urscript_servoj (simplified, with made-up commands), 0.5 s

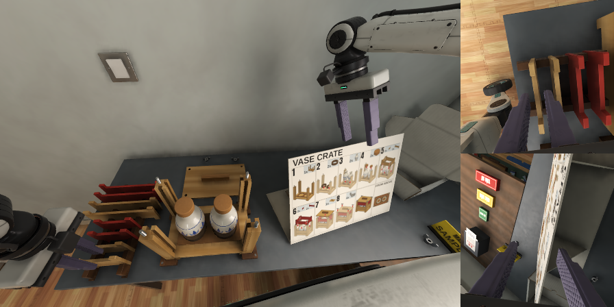R joints 125 47 -132 80 110 -114 -76, 400 -441 296, -47 -29 -84, 86 5 -50, 60. L joints 89 80 -107 134 -103 77 -43, 304 316 100, 0 0 -100, 99 -14 0, 22. Torso joints 390. Base. Head -12 46. Camera 149 -17 580, 68 -15 -72, -21 -98 0
right: servoj([2.1866, 0.8286, -2.3024, 1.3933, 1.9114, -1.9874, -1.3346])
right: rq_move(136)
left: servoj([1.5615, 1.4049, -1.8676, 2.3389, -1.7894, 1.3522, -0.7498])
left: rq_move(211)
set_torso([0.390])
set_base([0.000, 0.000, 0.0000])
set_head([-0.2107, 0.8032])

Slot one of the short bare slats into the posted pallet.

right: servoj([2.1342, 0.8414, -2.2997, 1.4152, 1.8913, -1.9363, -1.3123])
right: rq_move(156)
left: servoj([1.5066, 1.3878, -1.8952, 2.3170, -1.8512, 1.2968, -0.7380])
